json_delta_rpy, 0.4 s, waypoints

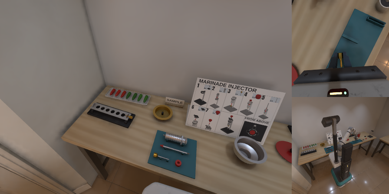R 318 -657 45, 15 -31 -94, -89 -45 0, 17. Base. Head 16 43. Camera 3 172 693, 70 20 -68, 27 -96 0

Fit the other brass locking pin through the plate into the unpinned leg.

{"arm": {"position": {"x": 14.3, "y": 117.3, "z": 78.3}, "rotation": {"roll": 0.1, "pitch": 0.1, "yaw": 27.3}, "grip": 0.00}, "base": {"forward": 0.2, "left": 0.0, "turn_left": 0.0}}
